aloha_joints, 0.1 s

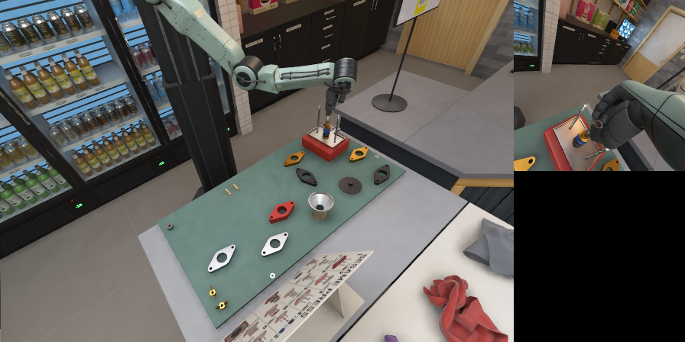R joints -53 40 62 40 -106 -80, 333 538 1066, -9 -8 -99, -81 59 2, 18, tips 20 37 148, 31 73 150, 8 75 150, -14 51 68. Torso joints 829. Base. Camera 1157 55 1685, -68 12 -72, 27 96 -10
[-0.917, 0.693, 1.085, 0.695, -1.844, -1.389, 0.16, 0.020, 0.037, 0.148, 0.031, 0.073, 0.150, 0.008, 0.075, 0.150, -0.014, 0.051, 0.068, 0.829, 0.000, 0.000, 0.000]

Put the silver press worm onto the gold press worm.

[-0.917, 0.692, 1.079, 0.693, -1.838, -1.394, 0.03, 0.021, 0.047, 0.146, 0.030, 0.068, 0.148, 0.008, 0.070, 0.148, -0.014, 0.050, 0.068, 0.829, 0.000, 0.000, 0.000]
